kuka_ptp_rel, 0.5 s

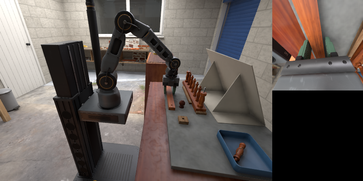R joints -12 14 119 0 46 104, 437 80 33, 1 0 -100, 100 -3 1, 44. Torso joints 497. Base. Camera 316 -665 398, -11 89 -44, 99 13 0

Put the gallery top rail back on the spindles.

PTP_REL {A1 0.02, A2 -0.82, A3 -0.14, A4 0.00, A5 0.93, A6 -0.02}
GRIP(0.0)
